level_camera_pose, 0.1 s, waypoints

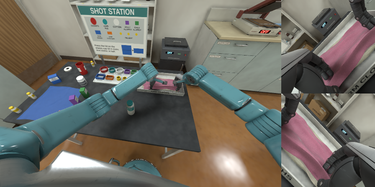R 245 473 436, 0 100 0, 7 0 100, 24, tips 15 28 124, 21 67 125, 4 66 125. L 77 477 453, -1 100 0, -22 0 -97, 24, tips 15 -27 124, 21 -66 125, 4 -67 125. Base. Camera 507, 0 78 63, 100 0 0
R561618359500600500507500600024t500500500i500500500m500500500 L519619363499600500478500403024t500500500i500500500m500500500 B500500500

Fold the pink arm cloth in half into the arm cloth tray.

R561618359500600500507500600017t500502500i500495500m500495500 L519619363500600500477500403017t500497500i500505500m500504500
